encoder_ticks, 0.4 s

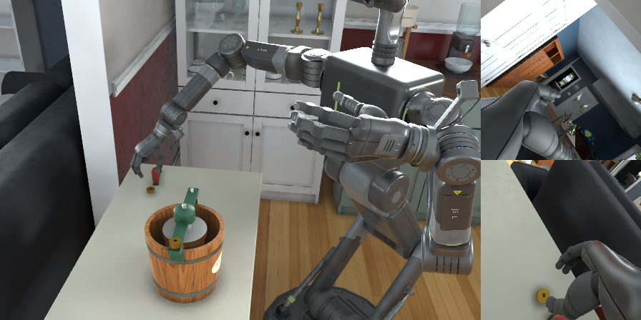R joints 85 76 -122 82 72 -18 32, 456 -535 100, 0 1 -100, 99 -12 -1, 46, tips 15 16 124, 23 77 125, 6 77 125, -10 40 66, -21 39 60. L joints 52 38 13 101 84 -64 72, 503 300 680, 25 -96 16, -96 -27 -11, 96, tips 15 12 123, 21 -106 124, 4 -106 125, -13 -107 122, -28 -104 102. Torso joints 338. Base. Camera 990 786 964, -49 -71 -50, -83 55 4
3017,2910,657,2977,2864,1847,2408,46,15,16,124,23,77,125,6,77,125,-10,40,66,-21,39,60,2636,2476,2196,3193,3002,1320,2867,96,15,12,123,21,-106,124,4,-106,125,-13,-107,122,-28,-104,102,338,0,0,2048

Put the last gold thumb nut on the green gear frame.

2863,2886,759,2870,3254,1915,1946,46,15,16,124,23,78,125,6,78,125,-10,41,65,-21,39,60,2638,2476,2195,3193,3002,1320,2868,96,15,12,123,21,-106,124,4,-106,125,-13,-107,122,-28,-104,102,337,0,0,2048
